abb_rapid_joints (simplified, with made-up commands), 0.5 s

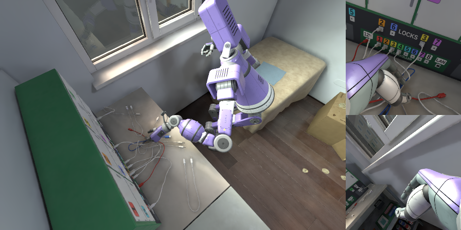R joints -9 16 62 136 111 -74 21, 278 -282 127, 22 91 -36, 97 -24 0, 13, tips 15 27 124, 15 66 125, 6 44 74, -10 41 66. L joints 5 61 19 121 10 -63 129, 492 486 61, 76 -10 -64, -14 -99 0, 12, tips 15 -27 124, 15 -66 126, 6 -44 74, -10 -40 66. Torso joints 343. Base. Camera 135 865 1006, 22 -50 -84, -95 -29 -7
T_ROB_R: MoveAbsJ [-8.7,15.8,61.6,136.1,110.8,-74.3,20.8], v10, fine, tool0;
T_ROB_R: g_MoveTo 12.6;
T_ROB_R: Set_thumb [15.0,27.3,124.4];
T_ROB_R: Set_index [15.0,66.2,125.0];
T_ROB_R: Set_middle [6.1,43.7,74.5];
T_ROB_R: Set_ring [-10.4,40.6,66.1];
T_ROB_L: MoveAbsJ [5.0,60.7,19.5,121.2,10.3,-63.2,129.4], v10, fine, tool0;
T_ROB_L: g_MoveTo 12.5;
T_ROB_L: Set_thumb [15.2,-27.3,124.3];
T_ROB_L: Set_index [15.3,-66.0,125.7];
T_ROB_L: Set_middle [6.2,-43.6,73.8];
T_ROB_L: Set_ring [-9.8,-40.1,66.2];
Set_torso [342.6];
Set_base [0.0,0.0,0.0];

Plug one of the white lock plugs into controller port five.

T_ROB_R: g_MoveTo 12.1;
T_ROB_R: Set_thumb [14.8,27.1,123.8];
T_ROB_R: Set_index [15.1,66.6,125.1];
T_ROB_R: Set_middle [5.7,43.1,74.1];
T_ROB_R: Set_ring [-10.4,40.6,66.2];
T_ROB_L: MoveAbsJ [7.5,61.3,16.5,118.7,10.3,-60.6,129.2], v30, fine, tool0;
T_ROB_L: g_MoveTo 6.7;
T_ROB_L: Set_thumb [15.2,-31.3,123.3];
T_ROB_L: Set_index [15.3,-61.0,124.7];
T_ROB_L: Set_middle [6.3,-43.8,73.5];
T_ROB_L: Set_ring [-9.8,-40.7,65.8];
